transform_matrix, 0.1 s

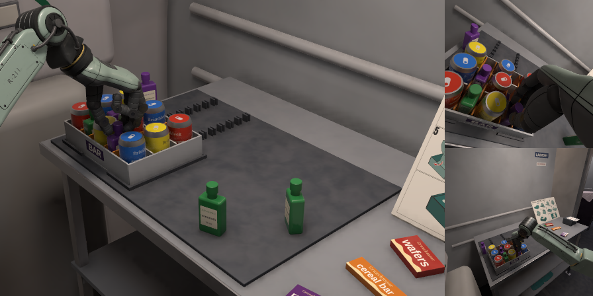R 499 -54 969, 0 -1 -100, 79 -61 1, 18, tips 19 36 149, 32 73 150, 8 74 150, -14 52 67. Camera -464 -716 1556, 80 36 -49, 40 -91 -1
matrix: 0.610 0.793 0.003 0.499 0.793 -0.609 -0.013 -0.054 -0.008 0.010 -1.000 0.969; gripper: 0.018; thumb: 0.019 0.036 0.149; index: 0.032 0.073 0.150; middle: 0.008 0.074 0.150; ring: -0.014 0.052 0.067

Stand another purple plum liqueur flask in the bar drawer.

matrix: 0.610 0.793 0.003 0.500 0.793 -0.609 -0.012 -0.054 -0.008 0.010 -1.000 0.970; gripper: 0.028; thumb: 0.019 0.032 0.149; index: 0.031 0.079 0.150; middle: 0.008 0.080 0.150; ring: -0.013 0.049 0.075
